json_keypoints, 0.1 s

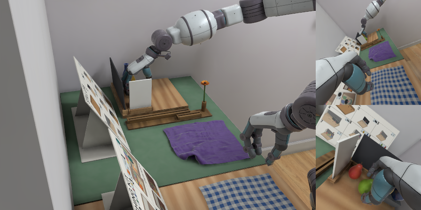R 926 -292 68, 2 0 -100, 92 39 2, 62, tips 21 17 153, 30 99 155, 5 99 154. L 487 352 236, 0 0 -100, -64 77 0, 23, tips 22 -36 154, 30 -80 155, 6 -80 154. Base. Camera 705 1078 807, 8 -85 -51, -100 -10 1
{"right": {"points": [923.6, -291.7, 187.5, 888.4, -307.5, 66.7, 963.9, -275.9, 68.3], "thumb": [21.4, 16.9, 153.3], "index": [30.0, 99.0, 154.6], "middle": [5.2, 99.3, 154.4]}, "left": {"points": [487.2, 351.4, 355.6, 473.5, 368.2, 235.7, 501.0, 335.3, 235.6], "thumb": [21.6, -36.3, 153.7], "index": [29.7, -79.6, 155.1], "middle": [5.7, -79.6, 154.4]}, "base": [0.0, 0.0, 0.000]}

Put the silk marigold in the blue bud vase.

{"right": {"points": [921.6, -291.7, 233.5, 886.2, -307.5, 112.8, 961.6, -275.8, 114.3], "thumb": [21.5, 16.2, 153.4], "index": [29.9, 98.8, 154.6], "middle": [5.3, 99.4, 154.4]}, "left": {"points": [486.6, 351.4, 355.6, 472.8, 368.5, 235.6, 500.6, 335.2, 235.6], "thumb": [21.7, -36.2, 153.7]}, "base": [-0.1, -0.1, 0.000]}
